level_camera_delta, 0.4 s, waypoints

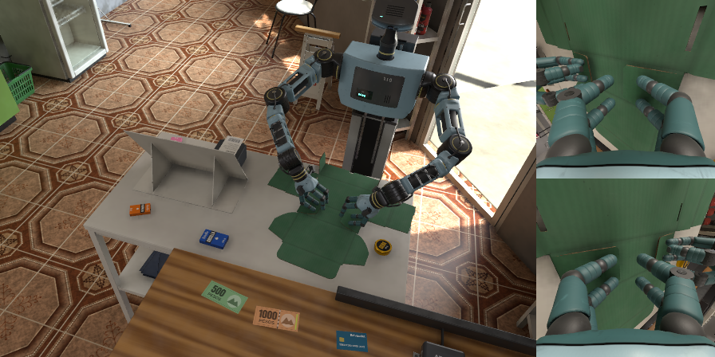R 214 1138 1071, 54 80 -26, 73 -60 -34, 25, tips 18 -19 129, 19 22 131, -19 22 131, -19 -18 130. L 318 1138 1020, -54 81 25, 73 59 -35, 28, tips 18 21 130, 19 -23 131, -19 -23 131, -19 23 130. Base. Camera 2022, 1 68 73, 100 -2 0

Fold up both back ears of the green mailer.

R454448521504500507507t501495502i500501501m500500500r500495502 L542448479498500493501t500501501i500499500m500499500r500503502 B500500500
